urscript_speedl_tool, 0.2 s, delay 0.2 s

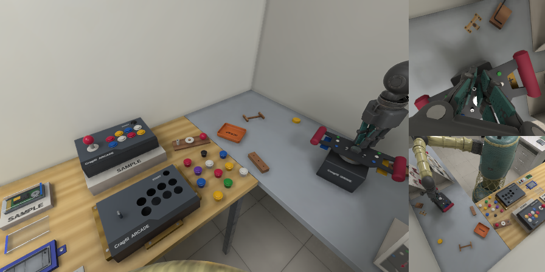R 559 422 465, 12 99 2, 10 0 -99, 12. Base. Camera 575, 0 65 76, 100 0 0

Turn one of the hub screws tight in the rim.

speedl(in_tool([-0.010, -0.034, 0.000, 0.23, -0.01, -1.92]), a=5)
rq_move(227)
set_base([0.000, 0.000, 0.00])
